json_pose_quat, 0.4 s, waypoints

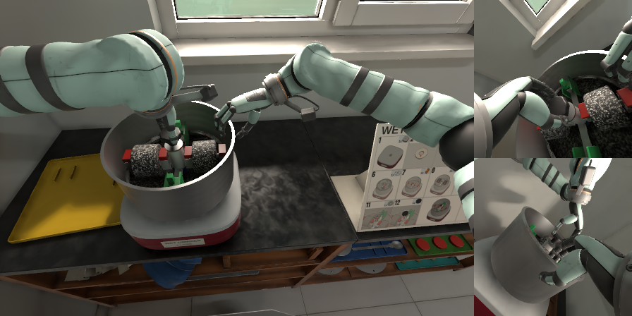R 503 -29 253, -4 37 -93, -10 92 38, 28, tips 13 19 104, 18 60 105, 3 60 105. L 489 101 275, 0 -3 -100, -92 -39 1, 36, tips 13 -15 104, 18 -64 105, 3 -64 105. Base. Camera 155 -8 564, 66 -7 -75, -8 -100 1
{"right": {"position": [0.503, -0.029, 0.253], "rotation": [0.011, 0.055, -0.980, -0.191], "gripper": 0.028, "thumb": [0.013, 0.019, 0.104], "index": [0.018, 0.060, 0.105], "middle": [0.003, 0.060, 0.105]}, "left": {"position": [0.489, 0.101, 0.275], "rotation": [0.013, 0.835, -0.550, 0.006], "gripper": 0.036, "thumb": [0.013, -0.015, 0.104], "index": [0.018, -0.064, 0.105], "middle": [0.003, -0.064, 0.105]}, "base": [0.000, 0.000, 0.000]}

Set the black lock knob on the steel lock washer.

{"right": {"position": [0.504, -0.028, 0.253], "rotation": [0.011, 0.055, -0.980, -0.190], "gripper": 0.018, "thumb": [0.013, 0.024, 0.104], "index": [0.018, 0.056, 0.105], "middle": [0.003, 0.055, 0.105]}, "left": {"position": [0.489, 0.101, 0.272], "rotation": [0.018, 0.619, -0.785, 0.002], "gripper": 0.022, "thumb": [0.014, -0.031, 0.101], "index": [0.016, -0.053, 0.103], "middle": [0.003, -0.060, 0.104]}}
